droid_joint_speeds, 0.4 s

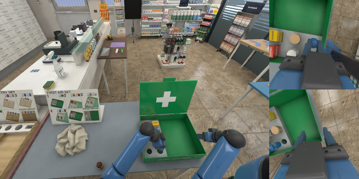R joints 50 -2 129 16 -106 -32, 368 -462 974, 42 -7 -91, -17 -99 0, 62. L joints -47 12 103 21 -92 -39, 362 -201 940, -1 -50 -86, -100 1 1, 22. Torso joints 716. Base. Camera 113 -7 1647, 73 -6 -68, -8 -100 0

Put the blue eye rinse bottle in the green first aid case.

[0.00, 0.00, 0.00, 0.00, 0.00, 0.00, 0.34, -0.02, -0.06, -0.18, -0.01, 0.23, -0.07, 0.87, 0.000, 0.000, 0.000, 0.000]
